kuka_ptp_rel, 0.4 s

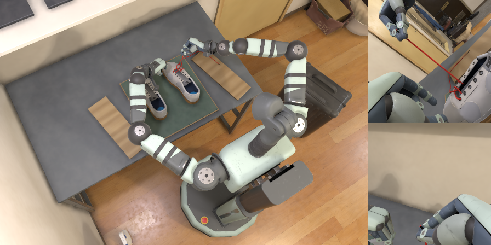R joints 119 37 65 100 22 9 -9, 608 -23 1020, 14 71 -69, 99 -3 17, 0, tips 12 35 105, 14 43 105, 5 37 55, -9 35 49. L joints 97 31 85 66 41 -33 -107, 621 73 919, 7 -28 -96, -34 90 -29, 9, tips 13 -24 105, 13 -55 106, 5 -37 62, -8 -34 55. Torso joints 640. Base. Camera -35 455 2260, 26 -23 -94, -52 -85 6

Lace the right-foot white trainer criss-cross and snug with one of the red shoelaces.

R: PTP_REL {A1 3.82, A2 2.38, A3 5.22, A4 1.98, A5 2.44, A6 3.34, A7 16.21}
R: SET_middle({middle_x 0.0, middle_y 0.0, middle_z -1.3})
R: SET_ring({ring_x 0.0, ring_y 0.0, ring_z -0.9})
L: GRIP(8.7)
